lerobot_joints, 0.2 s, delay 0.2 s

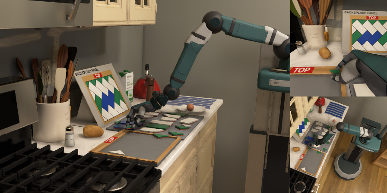R joints 71 67 91 -30 53, 310 -626 53, 59 -23 -78, -36 -93 0, 7, tips 16 31 125, 15 62 126, 7 44 66. Torso joints 852. Base. Camera 1912 6 540, -92 -33 -20, -34 94 3
{"j1.pos": 71.4, "j2.pos": 66.8, "j3.pos": 91.2, "j4.pos": -29.7, "j5.pos": 53.5, "grip.pos": 8, "thumb_x.pos": 16.5, "thumb_y.pos": 30.8, "thumb_z.pos": 124.7, "index_x.pos": 15.2, "index_y.pos": 62.2, "index_z.pos": 125.9, "middle_x.pos": 6.7, "middle_y.pos": 43.9, "middle_z.pos": 65.6, "t1.pos": 852.1, "forward.pos": 0.0, "left.pos": 0.0, "turn_left.pos": 0.0}

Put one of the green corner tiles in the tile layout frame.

{"j1.pos": 71.5, "j2.pos": 66.8, "j3.pos": 91.3, "j4.pos": -29.8, "j5.pos": 53.5, "grip.pos": 0, "thumb_x.pos": 16.9, "thumb_y.pos": 36.1, "thumb_z.pos": 123.4, "index_x.pos": 16.2, "index_y.pos": 56.3, "index_z.pos": 124.0, "middle_x.pos": 6.7, "middle_y.pos": 44.0, "middle_z.pos": 65.8, "t1.pos": 852.1, "forward.pos": -0.8, "left.pos": 0.0, "turn_left.pos": -0.1}
